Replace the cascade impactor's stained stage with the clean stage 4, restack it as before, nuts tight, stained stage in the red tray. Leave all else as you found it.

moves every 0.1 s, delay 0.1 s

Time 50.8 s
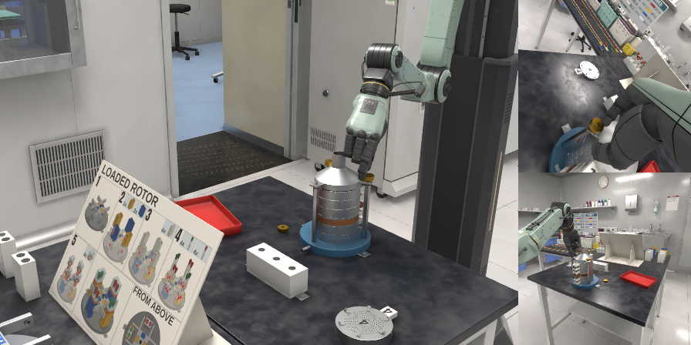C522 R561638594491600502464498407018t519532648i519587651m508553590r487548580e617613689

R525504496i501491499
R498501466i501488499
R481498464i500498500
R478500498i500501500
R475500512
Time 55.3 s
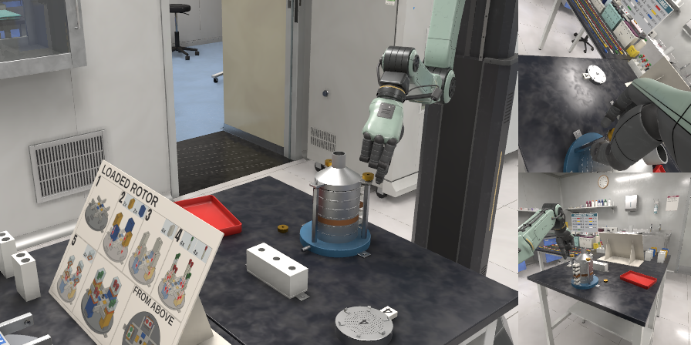C522 R568639590491600503465499407016t519531648i520581650m508553590r487548580e620614690

R477501507
R473500510
R467496495i500501500
R481496509t493507499
R504499537t494514498
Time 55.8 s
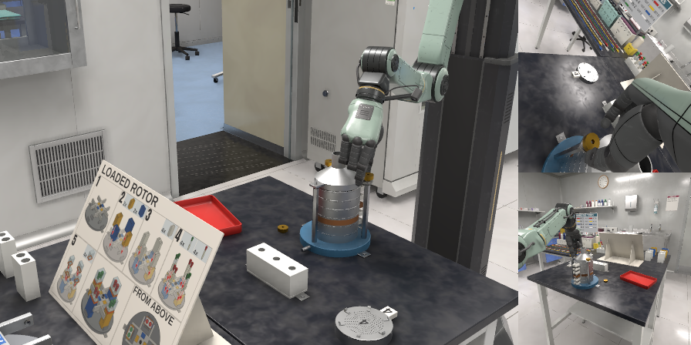C522 R555638587492600503465500406025t520522649i520581650m508553590r487548580e612610681

R519503530t499507499
R521501498t501501500
R526503491
R536503505t501498501
R524503501i501491499
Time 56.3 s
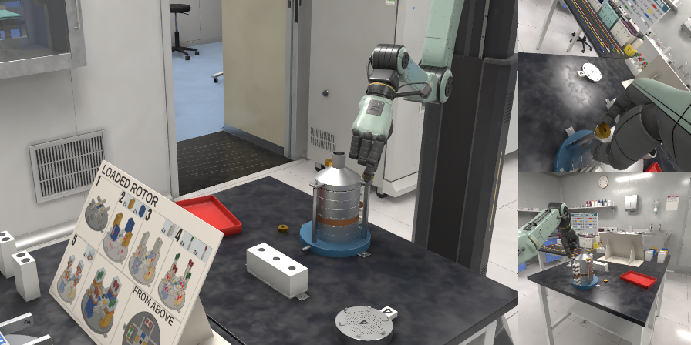C522 R565639594492600502465499407019t519532648i520589651m508553590r487548580e618613689

R499500481i500492499
R482498480i500498500
R475500496i500501500
R482501505
R494500505
